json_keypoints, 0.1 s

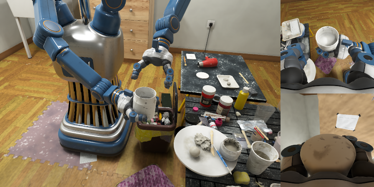R 488 420 339, 41 91 0, -91 41 0, 54, tips 0 -39 115, 15 36 117, -15 40 117. L 414 418 428, 78 -14 -61, -16 -99 3, 96, tips 0 60 116, 15 -59 117, -15 -59 117. Camera 984 480 777, -80 -14 -59, -18 98 1
{"right": {"points": [438.6, 310.7, 339.2, 521.4, 405.2, 339.5, 453.6, 435.5, 339.3], "thumb": [0.0, -38.9, 115.4], "index": [15.3, 36.3, 116.8], "middle": [-15.3, 39.7, 116.7]}, "left": {"points": [320.4, 434.9, 501.0, 405.3, 360.7, 430.0, 423.3, 475.2, 426.5], "thumb": [0.0, 60.1, 115.9], "index": [14.9, -58.5, 117.5], "middle": [-15.3, -58.5, 117.4]}}

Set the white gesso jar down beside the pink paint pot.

{"right": {"points": [438.9, 310.8, 340.0, 515.0, 408.2, 340.0, 460.5, 432.5, 339.9], "thumb": [0.0, -16.8, 108.2], "index": [13.5, 15.3, 108.9], "middle": [-15.3, 29.3, 114.8]}, "left": {"points": [343.5, 432.3, 485.2, 427.7, 359.4, 414.1, 445.7, 468.7, 409.7], "thumb": [0.0, 56.1, 116.9], "index": [14.9, -55.5, 118.5], "middle": [-15.3, -55.5, 118.4]}}
